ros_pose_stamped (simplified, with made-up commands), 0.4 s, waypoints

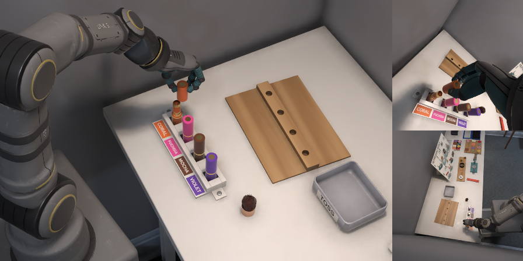R 429 120 128, 1 0 -100, 91 -41 1, 16, tips 13 26 104, 20 54 105, 5 54 106. Base. Camera -61 -569 1107, 36 48 -80, 80 -60 1
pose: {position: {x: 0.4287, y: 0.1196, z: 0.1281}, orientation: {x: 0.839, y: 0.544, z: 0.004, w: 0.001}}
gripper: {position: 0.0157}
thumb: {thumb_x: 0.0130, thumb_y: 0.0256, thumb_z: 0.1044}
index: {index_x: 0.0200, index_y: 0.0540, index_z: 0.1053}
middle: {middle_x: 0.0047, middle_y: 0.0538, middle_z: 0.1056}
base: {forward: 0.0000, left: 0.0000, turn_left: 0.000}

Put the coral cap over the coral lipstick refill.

pose: {position: {x: 0.4179, y: 0.1267, z: 0.1169}, orientation: {x: 0.839, y: 0.544, z: 0.002, w: 0.000}}
gripper: {position: 0.0008}
thumb: {thumb_x: 0.0139, thumb_y: 0.0363, thumb_z: 0.1014}
index: {index_x: 0.0193, index_y: 0.0492, index_z: 0.1041}
middle: {middle_x: 0.0047, middle_y: 0.0481, middle_z: 0.1036}
base: {forward: 0.0001, left: 0.0000, turn_left: 0.000}
